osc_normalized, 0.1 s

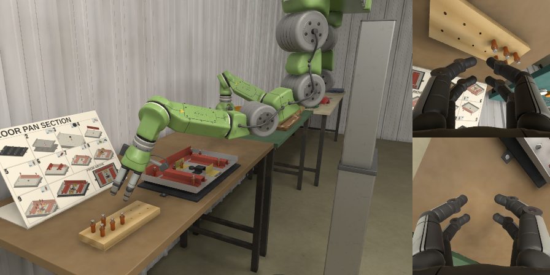R 494 -196 969, 0 0 -100, 72 69 0, 43, tips 19 -30 147, 18 30 147, -18 29 146, -18 -29 146. L 465 564 960, 37 18 -91, -45 89 -1, 15, tips 19 15 147, 18 -15 147, -18 -15 147, -18 15 146. Base. Camera -124 1178 1352, 45 -85 -27, -88 -47 2

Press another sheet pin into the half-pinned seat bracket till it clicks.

[0.000, 0.000, 0.000, 0.000, 0.000, 0.000, 0.32, 0.000, 0.000, 0.000, 0.000, 0.000, 0.000, 0.000, 0.000, 0.000, 0.000, 0.000, 0.000, -0.008, 0.044, -0.078, -0.006, -0.007, 0.015, 0.77, 0.000, 0.000, 0.000, 0.000, 0.000, 0.000, 0.000, 0.000, 0.000, 0.000, 0.000, 0.000, 0.000, 0.000, 0.000]
